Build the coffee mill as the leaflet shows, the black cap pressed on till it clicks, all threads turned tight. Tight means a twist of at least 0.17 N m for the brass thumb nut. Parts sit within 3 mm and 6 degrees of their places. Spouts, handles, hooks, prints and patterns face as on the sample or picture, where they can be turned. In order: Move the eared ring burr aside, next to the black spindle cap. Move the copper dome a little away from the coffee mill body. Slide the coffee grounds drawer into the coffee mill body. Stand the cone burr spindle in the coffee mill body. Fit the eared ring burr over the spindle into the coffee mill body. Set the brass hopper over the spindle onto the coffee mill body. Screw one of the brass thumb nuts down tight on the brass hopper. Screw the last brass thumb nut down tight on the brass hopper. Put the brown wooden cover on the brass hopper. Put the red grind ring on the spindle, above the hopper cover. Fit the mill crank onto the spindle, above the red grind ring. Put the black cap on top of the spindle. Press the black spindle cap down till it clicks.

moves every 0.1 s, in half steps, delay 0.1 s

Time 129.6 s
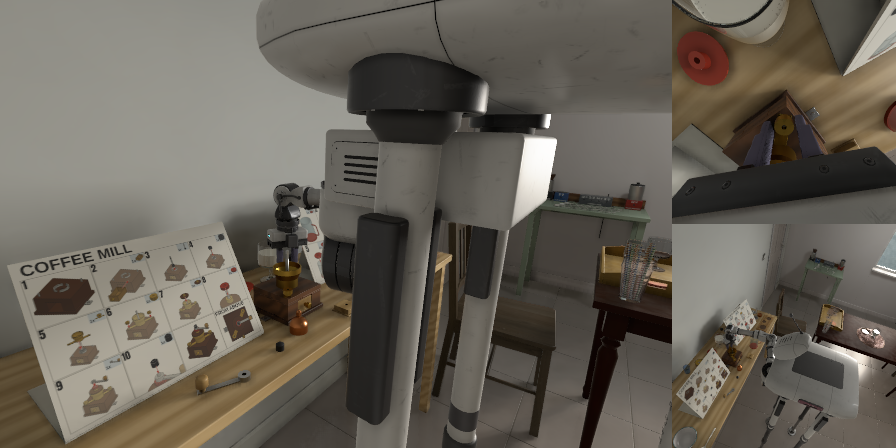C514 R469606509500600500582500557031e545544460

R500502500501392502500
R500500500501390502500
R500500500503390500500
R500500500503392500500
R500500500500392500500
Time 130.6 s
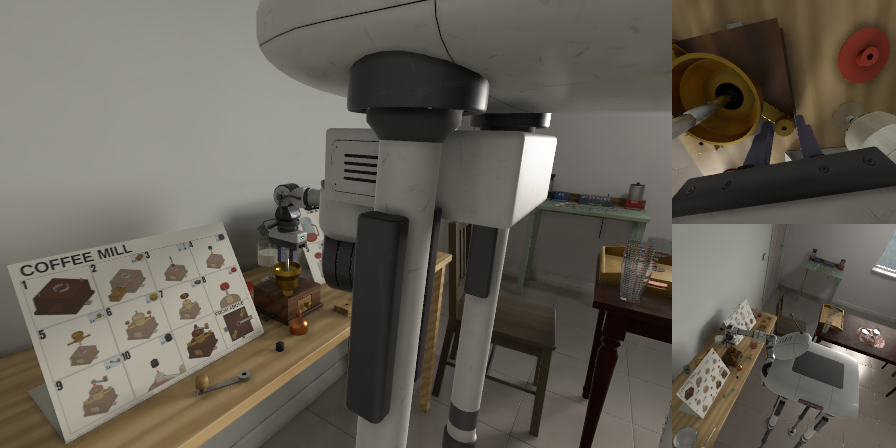C514 R469606509500600500412500548031e545545460

R500500500501390502500
R500500500501390502500e503510500
R500500500501392502500
R500500500502392499500
R500500500502416499500
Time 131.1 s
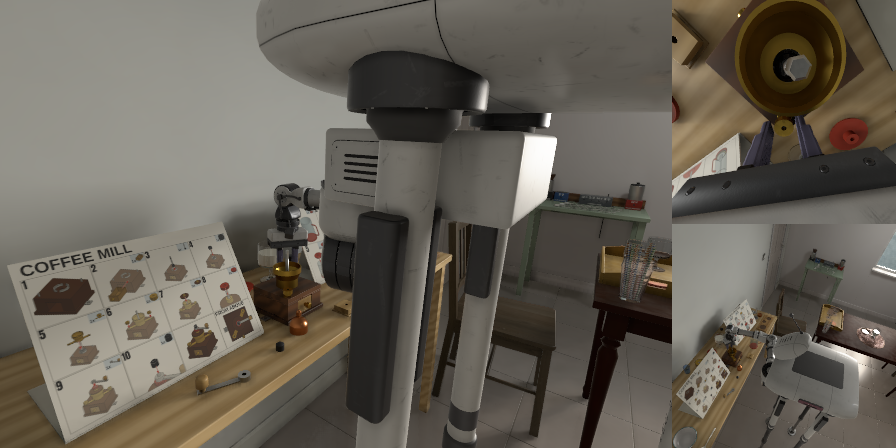C514 R469606509499600500413500450031e545546460

R500500500500458500500
hold
hold
hold
R500500500500502500487
hold
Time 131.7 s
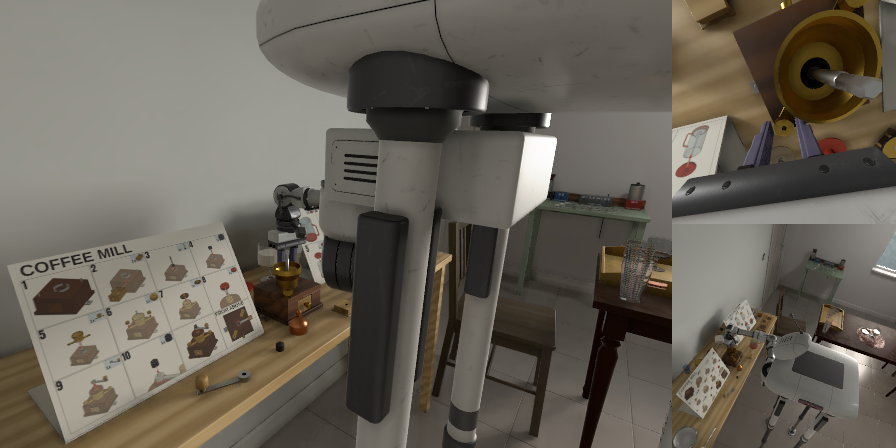C514 R469606509500600500431500428031e545546460

R500500500500500500500
hold
hold
hold
R500500500500524500500
R500500500500568500500
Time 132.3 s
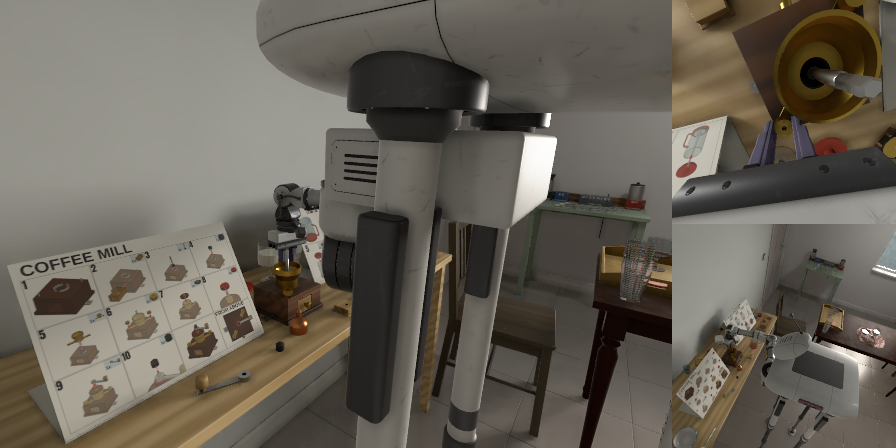C514 R469606509500600500431500428023e545546460

R500500500500598500500
R500500500499606498500
R500500500497608500500
R500500500498610501500e501506502
R500500500500610500500
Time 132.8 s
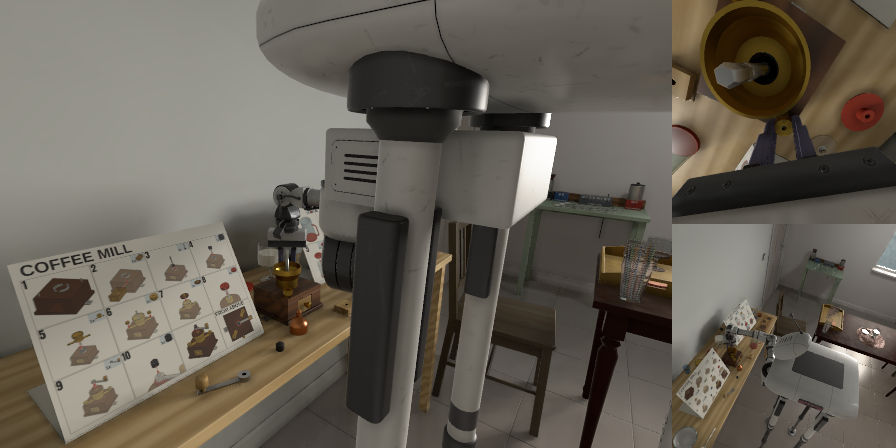C514 R469606509500600500400500503023e544545460

R500500500499608498500
R500500500497608500500
R500498500497608500500
R500498500499608498500
R500498500499608498500
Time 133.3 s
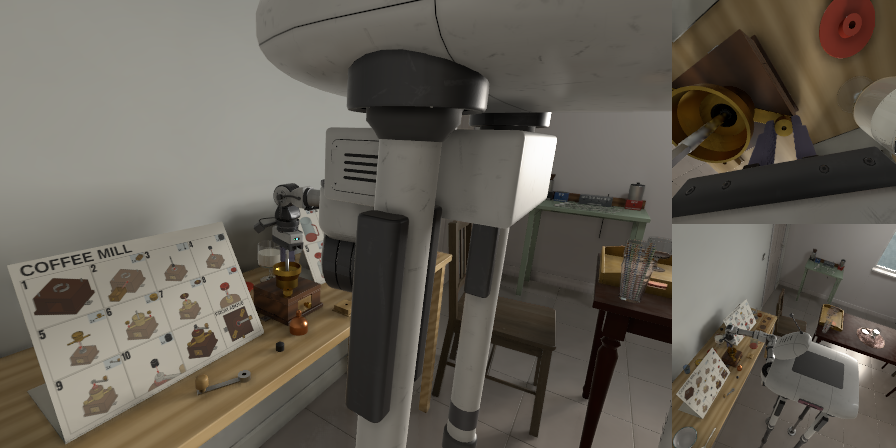C514 R469606509500600500450500587023e544545460

R502498499499610498500
R502498499499610498500e500500500
R502498499497608500500
R502498499497608500500
R502498499496610498500
